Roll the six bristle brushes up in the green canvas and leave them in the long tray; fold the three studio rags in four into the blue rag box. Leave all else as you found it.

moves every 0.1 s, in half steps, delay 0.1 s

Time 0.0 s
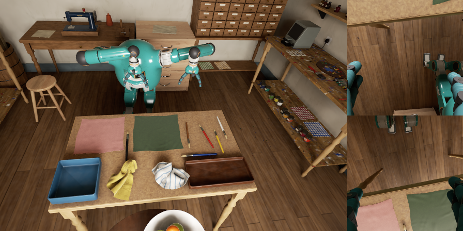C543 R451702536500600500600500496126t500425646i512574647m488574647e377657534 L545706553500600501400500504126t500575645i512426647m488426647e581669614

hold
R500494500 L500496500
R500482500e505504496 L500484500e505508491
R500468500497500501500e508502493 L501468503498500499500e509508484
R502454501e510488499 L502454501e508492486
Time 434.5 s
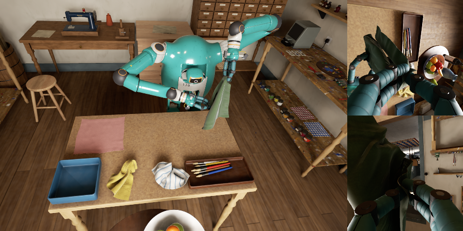C543 R566694478596517477524500597000t500495646i512503648m488503647e438662495 L579639469497588452510453413000t500504645i512498646m488497648e643591539

hold
hold
hold
hold
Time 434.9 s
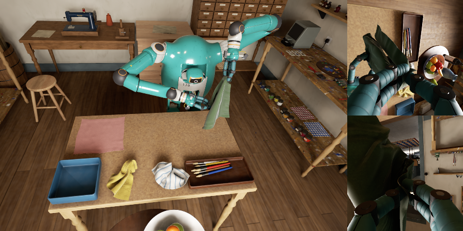C543 R566694478596517477524500597000t500495646i512503648m488503647e438662495 L579639469497588452510453413000t500504645i512498646m488497648e643591539

hold
hold
hold
hold
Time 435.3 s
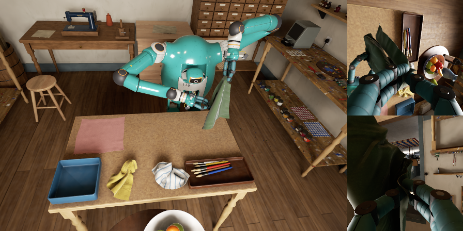C543 R566694478596517477524500597000t500495646i512503648m488503647e438662495 L579639469497588452510453413000t500504645i512498646m488497648e643591539

hold
hold
hold
hold
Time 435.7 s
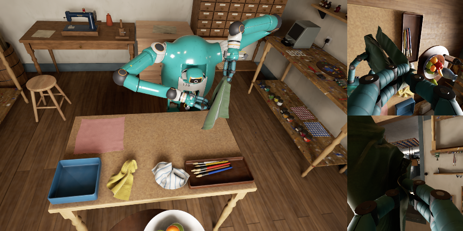C543 R566694478596517477524500597000t500495646i512503648m488503647e438662495 L579639469497588452510453413000t500504645i512498646m488497648e643591539

hold
R496498498498500504500 L502502498
R493496495493498509500 L506502497498500500500
R491494493490496515500 L511504495
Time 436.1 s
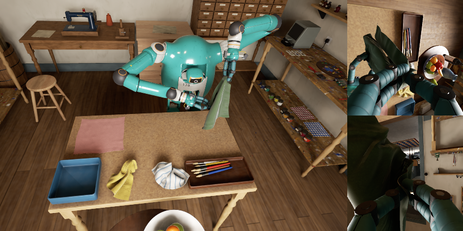C543 R565694477595519477523502597000t500495646i512503648m488503647e438658495 L580639469497588452510452413000t500504645i512498646m488497648e644591540

R489496493490492517500 L511504493498500498500
R487494490490490517500 L511506491496498498500
R485494490488490519500 L511506491496498498500
R487492490488488519500 L513506494
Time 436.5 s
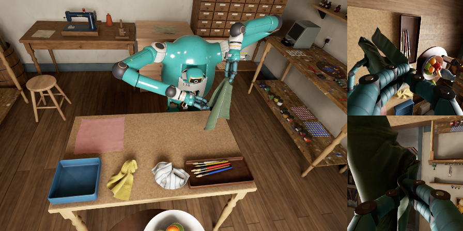C543 R563693476594527480518511598000t500495646i512503648m488503647e438649495 L582640468498587450510451414000t500504645i512498646m488497648e644592540

R487492488488486519500 L515506492496500498500
R485494488490486517500 L515506490
R485492488488486515500 L513506490496498498500
R486492486488490515500 L513508490496498498500
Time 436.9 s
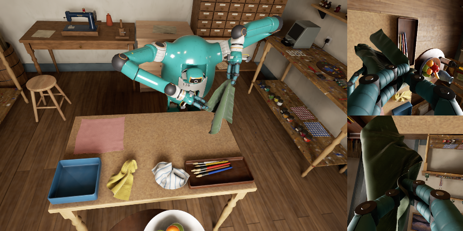C543 R560692474591538486506521598000t500495646i512503648m488503647e439638496 L585641466499586449510449415000t500504645i512498646m488497648e646593540

R486492486490494513500 L515508492496500498500
R486490486490496513500 L517510490496500498500
R486490484488500515500 L518512488496498498500
R484488480488504517500 L518512486496498498500
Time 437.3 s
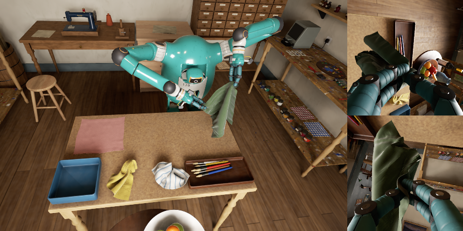C543 R557690471588546488498529596000t500495646i512503648m488503647e440630498 L588643464501584446509446416000t500504645i512498646m488497648e647594540

R484486480489506519500 L518514484496498498500
R485484476489506523500 L518516482496498498500
R483484474488508527500 L520518482496498498500
R484484472488510527500 L520520482496498498500e506502501
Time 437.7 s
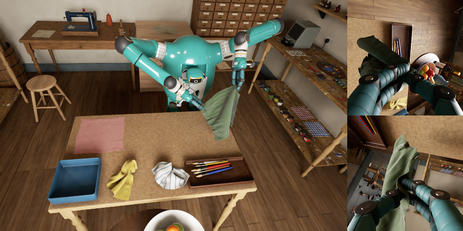C543 R553687466580557481496537593000t500495646i512502648m488503647e447614501 L592646460504583444510444418000t500504645i512498646m488497648e649596539

R484482470488510527500 L520522482496498498500
R486480470488510527500 L516520482496498498500
R488480470488512527500 L516520482496498498500
R490482470488512527500 L516518482496500498500
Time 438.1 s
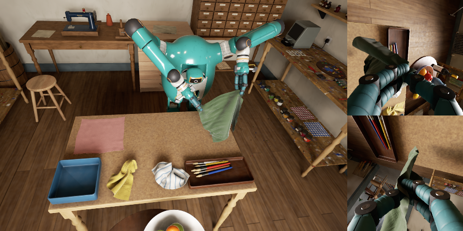C543 R549684460566569470495544590000t500495646i512502648m488503647e461596508 L596651456506581442510442419000t500504645i512498646m488497648e650597538

R491482473491510525500 L514518482496500498500
R493482477491510519500e559468528 L510516485496500499500
R495484479492508515500e540478521 L506514487496500499500
R497486479492508515500e532486514 L506512489496500499500
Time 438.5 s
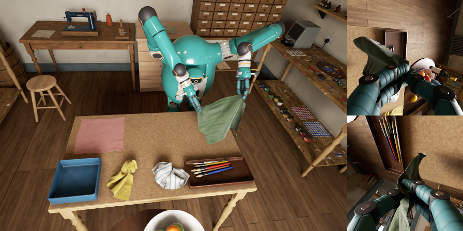C543 R547680454550577460493549587000t500495646i512502647m488503647e476585515 L599654452507580440509439421000t500504645i512498646m488497648e651599537

R497480475490510517500e536484519 L506512485496500499500
R496478469487512521500e542484520 L511522481496500499500
R496472465485514522500e548484522 L511522481496500499500
R498468466485514520500e548486522 L509518481494500499500
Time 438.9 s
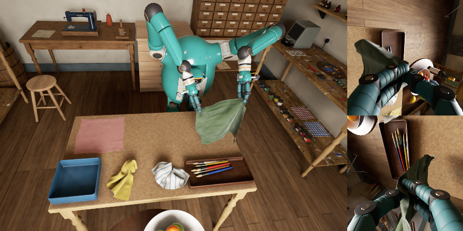C543 R545675447535579450492556583000t500495646i512502647m488503647e486581520 L601659448507578437509437423000t500504645i512498646m488497648e651601535

R498474467486514518500e544492516 L507520481
R498476467486514518500e540500505 L506520483496500499500
R500474470488514517500e530500504 L506516485494500499500
R499476476488512515500e524502501 L506516487
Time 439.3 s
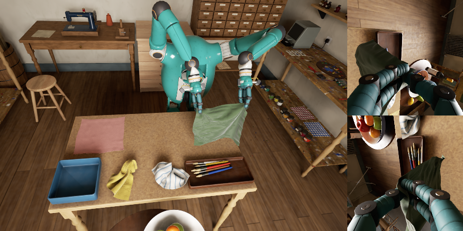C543 R545670440520578440492562578000t500495646i512502647m488503647e492580522 L602662445507576435509435425000t500504645i512498646m488497648e651602533

R500486482490510513500e519506494 L504516488498500500500
R500488484493508509500e511506493 L503510490
R499490490 L503504494498500500500
hold
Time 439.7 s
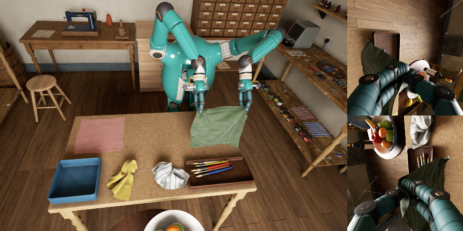C543 R544665436508574434492567574000t500495646i512502647m488503647e496581521 L603665442508574434508433426000t500504645i512498646m488497648e651604532

R500498500
hold
hold
hold
